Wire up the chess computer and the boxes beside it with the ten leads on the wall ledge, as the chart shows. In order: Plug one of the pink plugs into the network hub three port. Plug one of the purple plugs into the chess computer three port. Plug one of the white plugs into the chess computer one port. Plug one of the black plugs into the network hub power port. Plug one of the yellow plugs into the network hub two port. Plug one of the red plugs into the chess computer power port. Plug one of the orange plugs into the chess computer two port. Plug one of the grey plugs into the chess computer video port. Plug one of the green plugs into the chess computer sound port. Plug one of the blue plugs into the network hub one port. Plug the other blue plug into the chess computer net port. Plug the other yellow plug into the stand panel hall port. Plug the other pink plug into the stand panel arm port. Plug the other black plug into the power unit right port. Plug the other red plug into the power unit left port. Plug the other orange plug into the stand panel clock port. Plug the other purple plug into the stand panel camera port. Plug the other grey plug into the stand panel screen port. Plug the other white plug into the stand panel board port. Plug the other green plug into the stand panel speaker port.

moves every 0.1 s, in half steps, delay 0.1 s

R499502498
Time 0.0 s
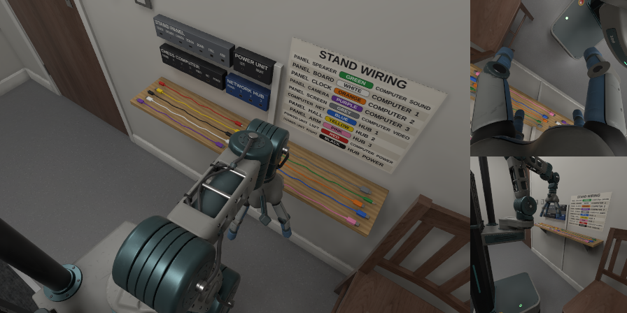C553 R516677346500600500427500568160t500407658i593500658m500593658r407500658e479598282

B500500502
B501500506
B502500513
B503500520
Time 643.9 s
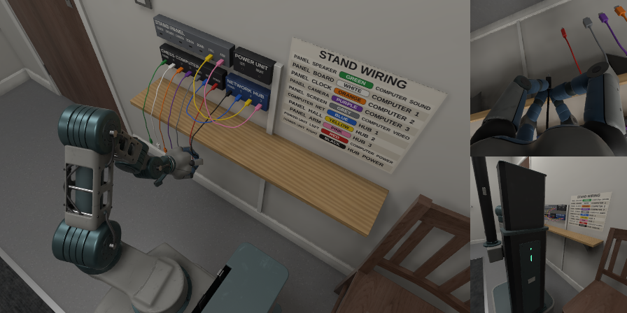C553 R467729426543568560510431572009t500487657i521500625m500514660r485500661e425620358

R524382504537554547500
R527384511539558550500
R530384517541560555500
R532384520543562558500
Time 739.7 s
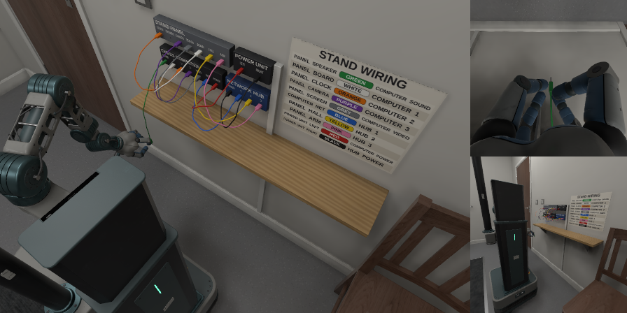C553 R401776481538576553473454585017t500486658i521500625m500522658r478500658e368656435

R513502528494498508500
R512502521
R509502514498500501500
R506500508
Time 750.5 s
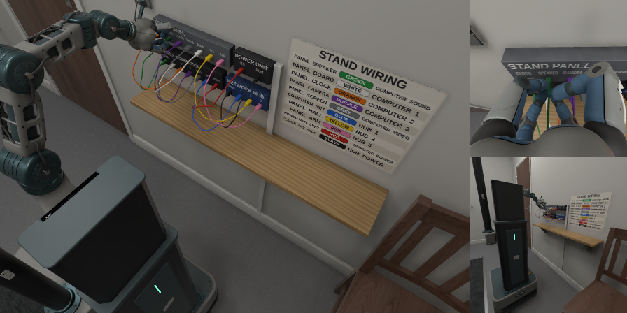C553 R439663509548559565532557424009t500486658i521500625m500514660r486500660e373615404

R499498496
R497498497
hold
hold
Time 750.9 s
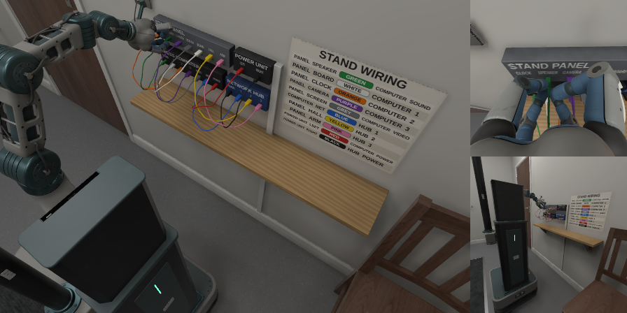C553 R439663509548559565532557424009t500486658i521500625m500514660r486500660e373615404

Rm500506500r494500500
hold
R497500497m500506500r494500500
R500500497m500505500r494500500
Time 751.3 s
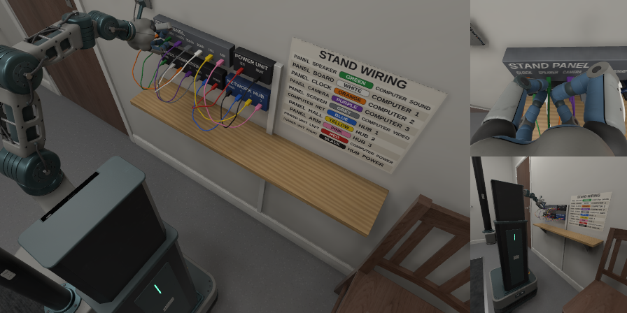C553 R438662509548559565532557425014t500486658i521500625m500519660r481500659e373615404

Rm500503499r497500499
hold
Rm500501498r500500499
Rr500500499
Rm500500499
hold
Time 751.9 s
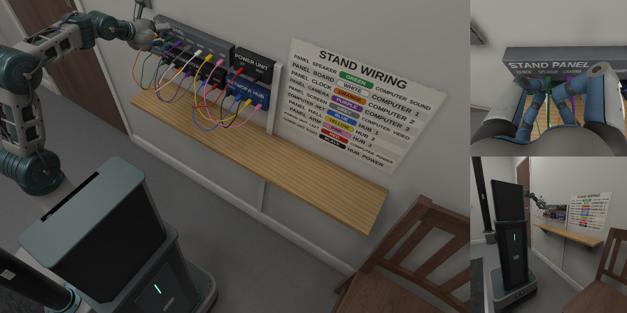C553 R438663509548559565532557424017t500486658i521500625m500522658r478500658e373615404

hold
R497498497
R494494492
R486486480
R480480470
R467474454
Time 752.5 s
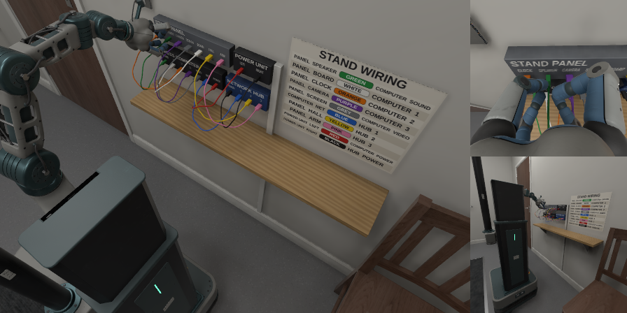C553 R437661507548559565532557424017t500486658i521500625m500522658r478500658e371614402

R457470439
R446470423
R440474412
R436478408
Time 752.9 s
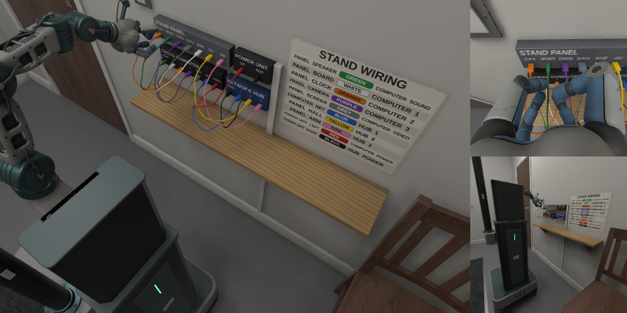C553 R428655494548558565532558425017t500486658i521500625m500522658r478500658e363611388

R436482408
R443486420
R452490433
R466494453
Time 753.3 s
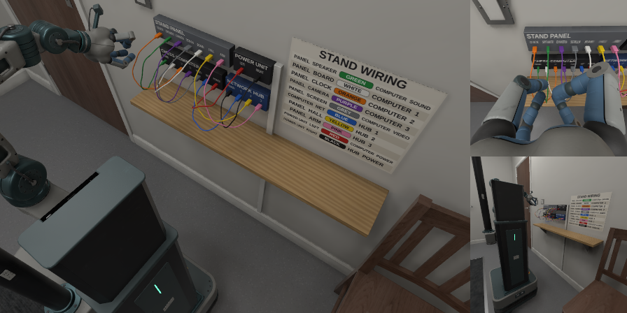C553 R413651474548558566532558425017t500486658i521500625m500522658r478500658e352610364

R480496470
R491500486
hold
hold
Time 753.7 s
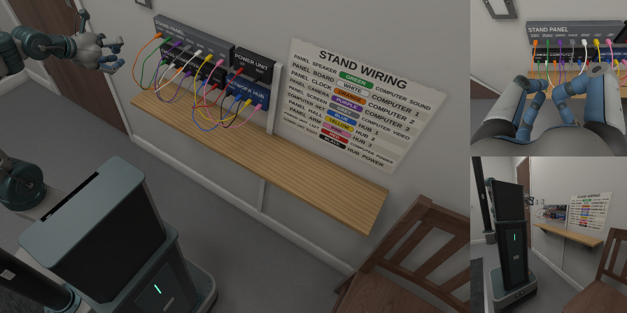C553 R409650468548559565532557425017t500486658i521500625m500522658r478500658e350610360

hold
R499498498t500514500m500498479r502500479
R495498494m500495468r504500468
R491498489m500499471r500500474
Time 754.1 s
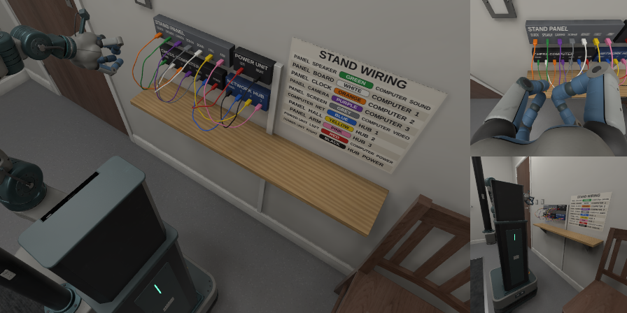C553 R409650468548559565532557425003t500496658i521500625m500518642r482500641e350610359

R489498483m500499483r501500483
R488498479m500505497r496500497
R486498477m500503498r498500496
R484498477
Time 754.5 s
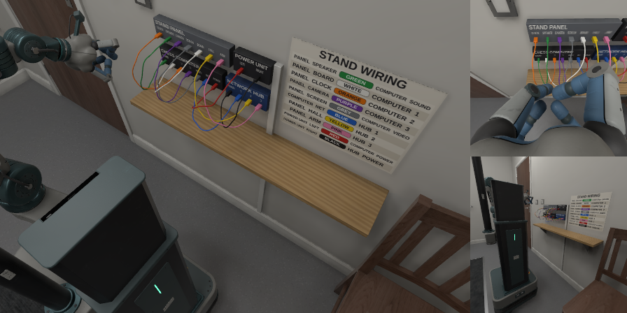C553 R406650464548559565532557425002t500500658i521500625m500520627r480500627e349611354

R484496477
R485496479m500500499
R487498482
R491500489
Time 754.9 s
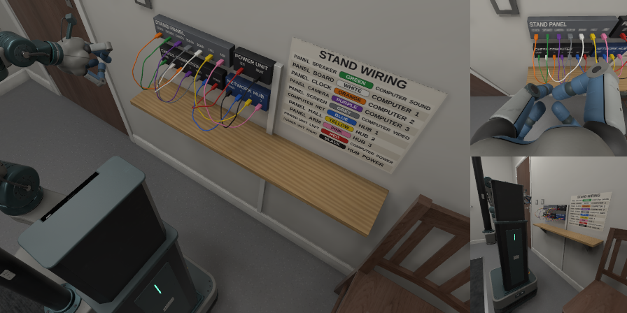C553 R403649459548559565532557425002t500500658i521500625m500521625r480500624e348611349

R494500492
hold
hold
hold
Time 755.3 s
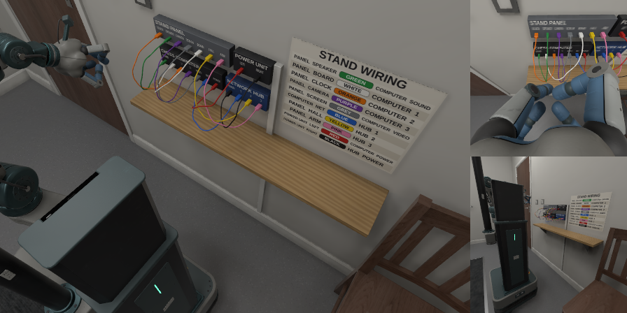C553 R402649458548559565532557424002t500500658i521500625m500521625r480500624e348612348

Rr499500501
Rt500487505i507500511m500507511r493500511
Rt500463510i528500529m500528529r472500529
Rt500433506i555500533m500555533r445500533
Rt500430497i563500520m500564520r436500520
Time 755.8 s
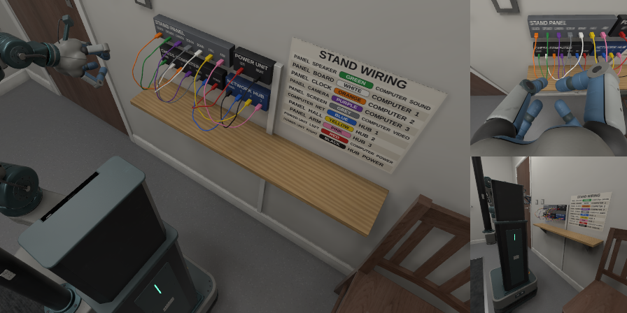C553 R402649458548559565532557424065t500462668i546500652m500546652r454500652e348611348

Rt500445490r453500506
Ri525500498m500525498r475500498
hold
hold
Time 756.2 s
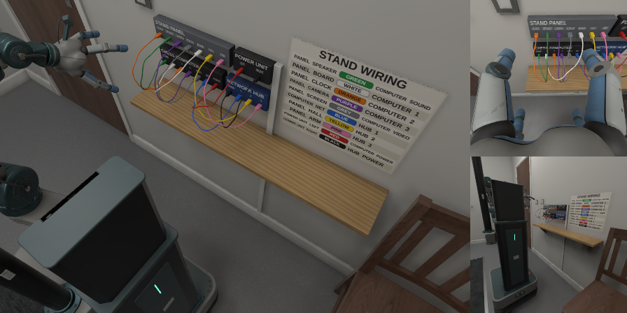C553 R402649458548559565532557424160t500408658i591500658m500592658r408500658e348611348

hold
hold
hold
hold
